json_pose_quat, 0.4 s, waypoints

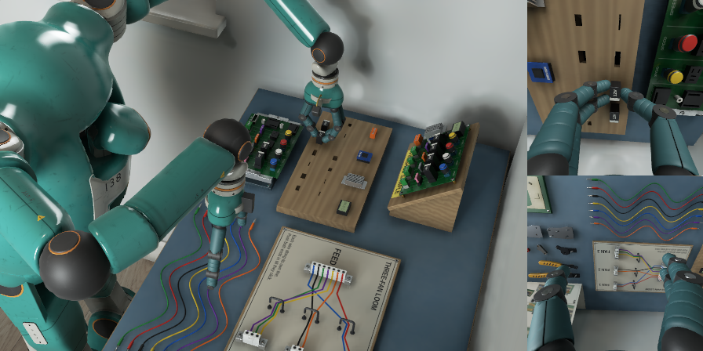R 401 -179 262, 0 0 -100, 0 100 0, 126, tips 0 -75 146, 12 74 147, -12 74 147. L 468 427 45, 4 0 -100, -99 10 -4, 12, tips 0 15 146, 12 -14 147, -12 -14 147. Base. Camera 654 -1151 1357, -14 72 -68, 97 24 5
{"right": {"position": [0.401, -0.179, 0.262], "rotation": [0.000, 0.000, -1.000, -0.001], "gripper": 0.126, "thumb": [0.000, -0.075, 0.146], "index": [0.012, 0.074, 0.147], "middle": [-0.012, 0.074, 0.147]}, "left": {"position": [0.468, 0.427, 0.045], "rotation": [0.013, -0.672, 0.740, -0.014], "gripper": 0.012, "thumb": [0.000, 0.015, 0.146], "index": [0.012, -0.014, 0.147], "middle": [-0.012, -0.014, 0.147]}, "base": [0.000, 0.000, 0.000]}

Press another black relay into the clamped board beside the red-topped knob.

{"left": {"position": [0.468, 0.427, 0.049], "gripper": 0.000, "thumb": [0.000, -0.020, 0.122], "index": [0.012, 0.014, 0.131], "middle": [-0.012, 0.014, 0.131]}}
